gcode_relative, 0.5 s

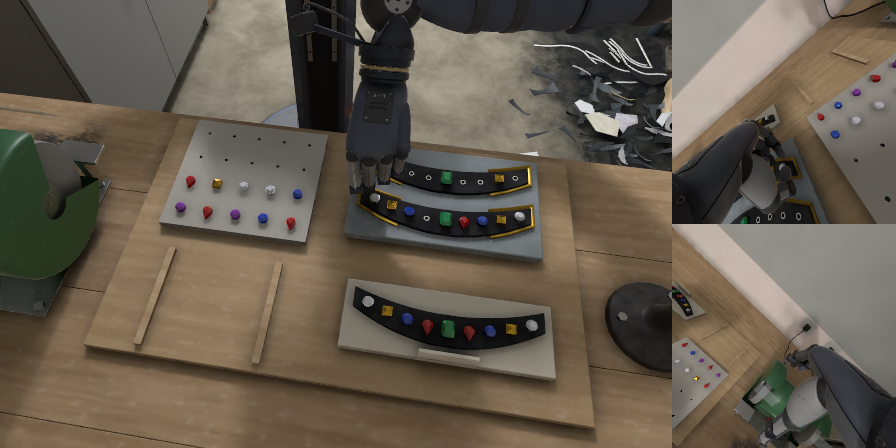R 451 -292 343, 0 0 -100, 100 0 0, 96, tips 15 -12 123, 21 106 124, 4 106 125, -13 107 122, -28 104 102. L 492 67 65, 4 0 -100, -99 15 -4, 5, tips 18 -33 107, 18 -62 108, 7 -44 74, -10 -40 66, -21 -39 59. Camera 863 32 585, -50 0 -87, 0 100 0

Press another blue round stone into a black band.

T2 G91 G1 X4.0 Y-80.4 Z-10.6 A-0.3 B-0.4 C-0.5 S4.9
